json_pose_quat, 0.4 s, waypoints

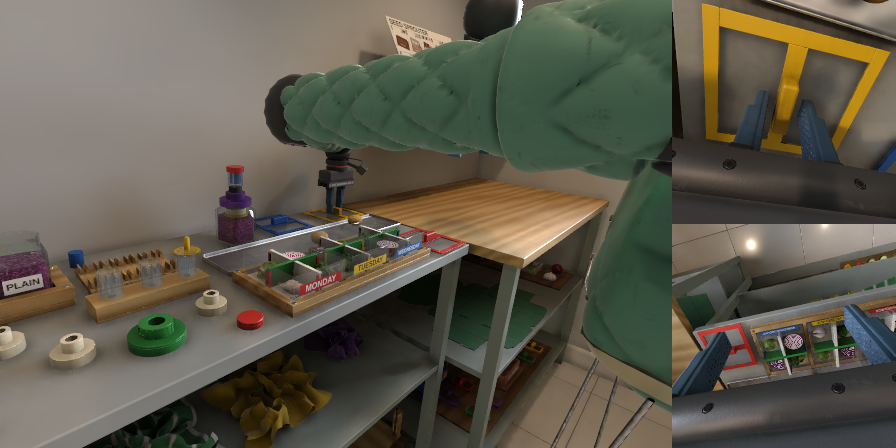R 411 -62 1109, 0 0 -100, 0 100 0, 110. L 899 -248 863, 0 1 -100, -2 100 1, 30. Base. Camera 112 603 1164, 65 -71 -29, -72 -69 6
{"right": {"position": [0.411, -0.062, 1.109], "rotation": [0.001, 0.000, -1.000, 0.000], "gripper": 0.110}, "left": {"position": [0.899, -0.248, 0.863], "rotation": [0.002, 0.012, -1.000, -0.003], "gripper": 0.030}, "base": [0.000, 0.000, 0.000]}

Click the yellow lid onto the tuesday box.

{"right": {"position": [0.410, -0.062, 1.109]}, "left": {"position": [0.898, -0.248, 0.859], "rotation": [0.002, 0.011, -1.000, -0.003]}}
